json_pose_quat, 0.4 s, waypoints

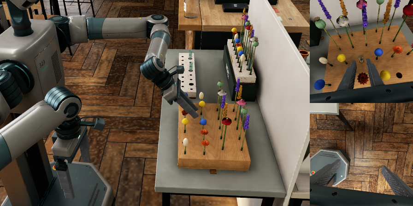R 378 -424 187, 0 0 -100, 0 -100 0, 128. L 687 40 106, 65 6 -76, 9 -100 0, 31. Base. Camera 715 -1048 926, -14 80 -58, 99 16 -1
{"right": {"position": [0.378, -0.424, 0.187], "rotation": [0.001, -1.000, 0.001, 0.001], "gripper": 0.128}, "left": {"position": [0.687, 0.040, 0.106], "rotation": [0.017, -0.938, -0.042, -0.345], "gripper": 0.031}, "base": [0.000, 0.000, 0.000]}

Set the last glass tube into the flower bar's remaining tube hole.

{"right": {"position": [0.378, -0.423, 0.187], "rotation": [0.000, -1.000, 0.001, 0.000]}, "left": {"position": [0.714, 0.044, 0.073]}}
